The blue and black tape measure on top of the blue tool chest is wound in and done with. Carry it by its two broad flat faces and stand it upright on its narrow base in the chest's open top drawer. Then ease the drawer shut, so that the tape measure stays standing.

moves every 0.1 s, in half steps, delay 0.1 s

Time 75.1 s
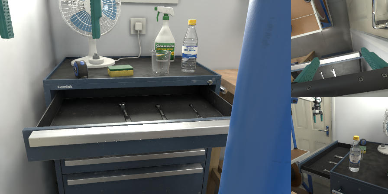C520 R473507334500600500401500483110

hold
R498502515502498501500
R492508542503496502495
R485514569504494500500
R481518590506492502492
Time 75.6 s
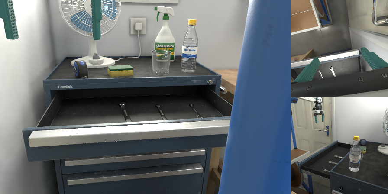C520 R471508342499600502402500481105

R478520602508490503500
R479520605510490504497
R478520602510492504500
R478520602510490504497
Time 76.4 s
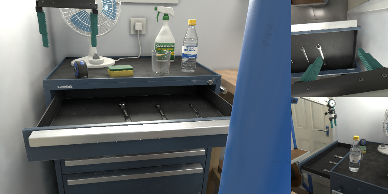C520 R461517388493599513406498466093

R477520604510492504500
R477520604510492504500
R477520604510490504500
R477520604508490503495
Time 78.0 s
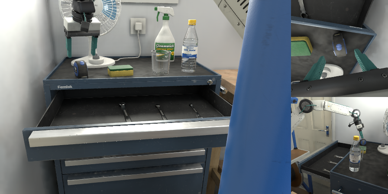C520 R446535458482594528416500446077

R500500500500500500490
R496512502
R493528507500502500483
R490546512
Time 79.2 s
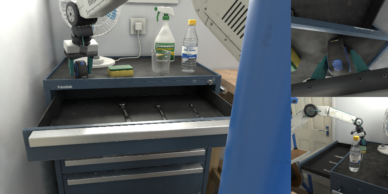C520 R442554463482594529416500446056

R500498500502500501460
R500498500500500500460
R500500500500500500460
R502502501500500500460
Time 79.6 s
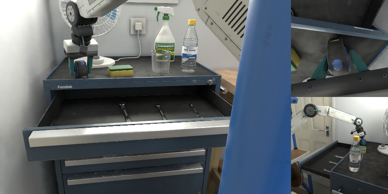C520 R442554463482594529416500446032

R502500501500500500468
R500500500
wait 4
R500474500500504500500
R502450494500508500500
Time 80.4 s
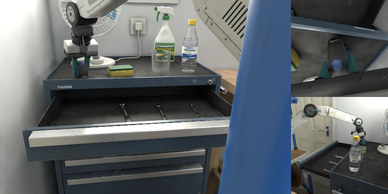C520 R442553463482594529415500447032

R510444466500512500500
R520460435500514500500
R525474412500516500500
R529492402500516500500
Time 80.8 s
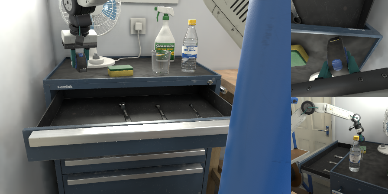C520 R445543454485594531411500455032

R528504399500514500500
R530510401498514499500
R527532408498518499500
R521554421500520500500
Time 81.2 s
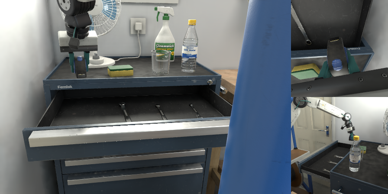C520 R452545431488594533406500466032

R515578450498518499500
R508592477498516499500
R504596490500514500500
R502586494500510500500
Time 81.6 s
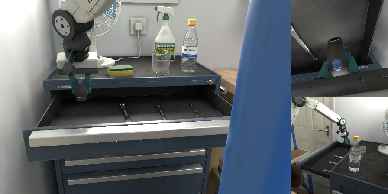C520 R454564422493594533402500480032

R501570498500506500500
R500554500
R501534498
R501522498
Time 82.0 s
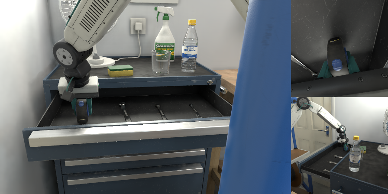C520 R454579422495594534401500483032

R500510500
hold
hold
R500498500
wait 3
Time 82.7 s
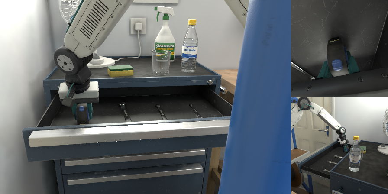C520 R454581422495594534401501483032

R500500500500500500528
hold
hold
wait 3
R500494500
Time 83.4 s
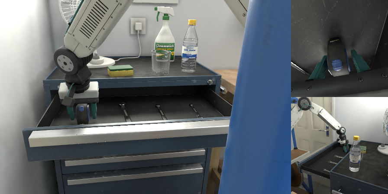C520 R454581422495594534401500483060

R501478498
R502458497
R502436494
R501428491
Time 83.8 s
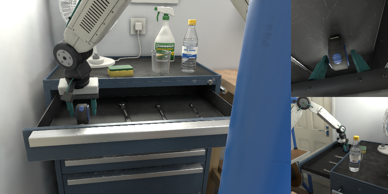C520 R455574421495594534401500483060

R503432483
R504446479
R503462481
R503480488
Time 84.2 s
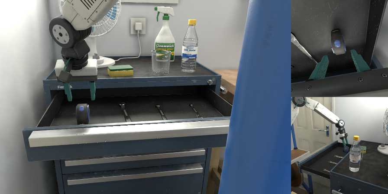C520 R455560417494594534401500483060

R502492494
hold
R500500500
hold
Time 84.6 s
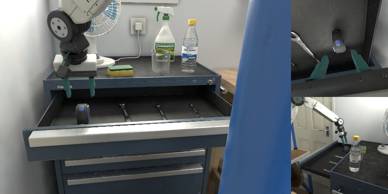C520 R456559416495594534401500483060

R504500493
R512500477
R523498453
R535496430
R544496416
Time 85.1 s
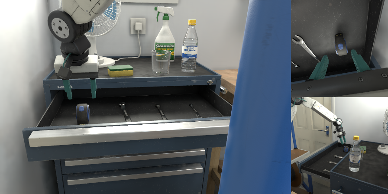C520 R459559409495594534401500483060

R548498410
R547498407
R548498405
R550498406
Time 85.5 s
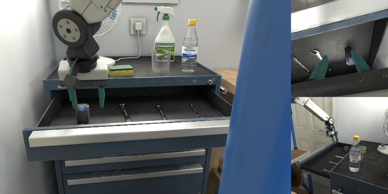C520 R470558388494594534401500483060

R549498408
R547500407
R549508408
R545522422
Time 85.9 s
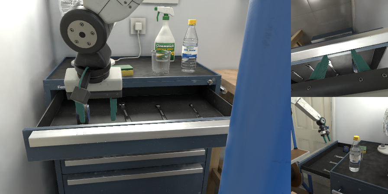C520 R481558367494594535401500483060

R533544452
R520554484
R508544514
R501528532
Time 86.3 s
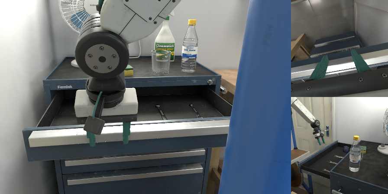C520 R487567359495594534401500483060

R496512540
R493502545
R489500555
R500500500
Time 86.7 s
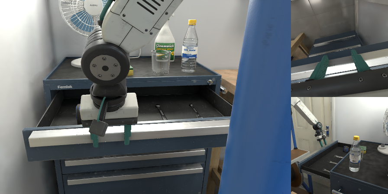C520 R486570367495594533401500483060

hold
hold
hold
hold
hold
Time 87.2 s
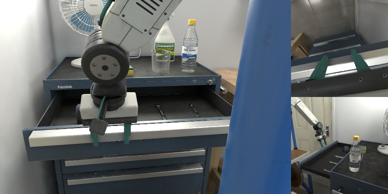C520 R486570367495594534401500483060

R501500503
R498500506
R498500511
R499500513
R499500513
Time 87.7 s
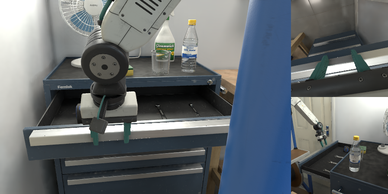C520 R486570369495594534401500483060

R499500513
R498500511
hold
hold
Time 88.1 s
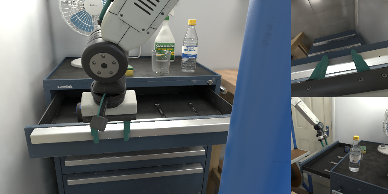C520 R486570370495594534401500483060

hold
R499500509
R497500517
R496500526
R494500532
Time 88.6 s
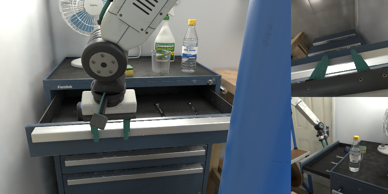C520 R485570373495594534401500483060

R493500541
R492500550
R490500560
R489500566
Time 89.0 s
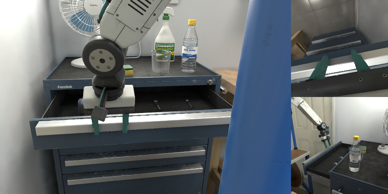C520 R484570383495594534401500483060

R486500574
R486500579
R486500581
R486500581
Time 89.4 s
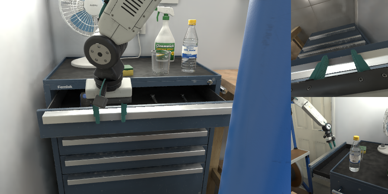C520 R481570400495594533401501483060

R486500581
R486500581
R486500581
R486500579
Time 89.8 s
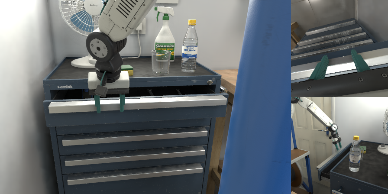C520 R478570418495594533401500483060

R488500571
R489500562
R491500551
R492500542
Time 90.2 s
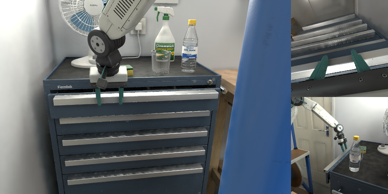C520 R475570432495594534401501483060

R495500530
R497500524
R497500519
R497500519
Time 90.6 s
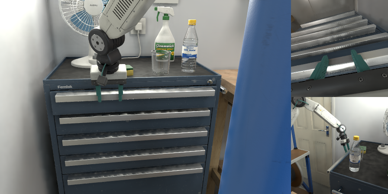C520 R474570437495594534401501483060

R497500517
R496500514
hold
hold
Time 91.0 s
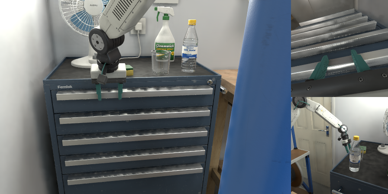C520 R474570441495594534401500483060

hold
hold
R504490479500500500510
R507480455500500500529
R511470434
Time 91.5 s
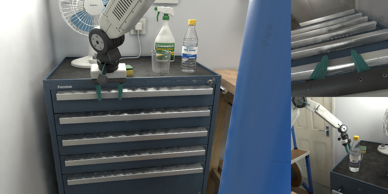C520 R474569437495594534401500483060

R514468419498500499540
R514464419500500500540
R514470426500500500533
R510478443
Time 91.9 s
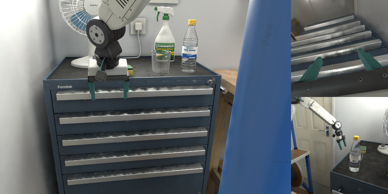C520 R477561420494594534401500483110

R506486464
R503492483
hold
hold
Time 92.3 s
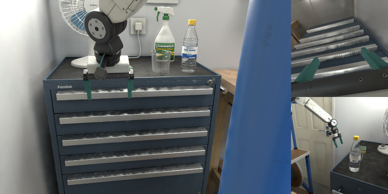C520 R479559413495594534401500483110

hold
hold
hold
hold
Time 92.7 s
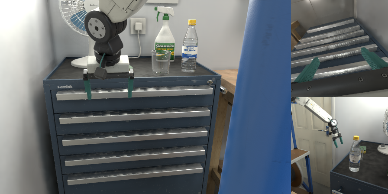C520 R479559413495594534401500483110

hold
hold
hold
hold
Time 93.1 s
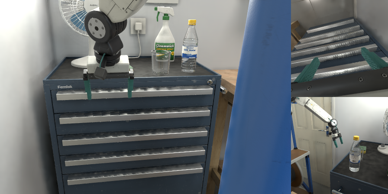C520 R479559413495594534401500483110

done
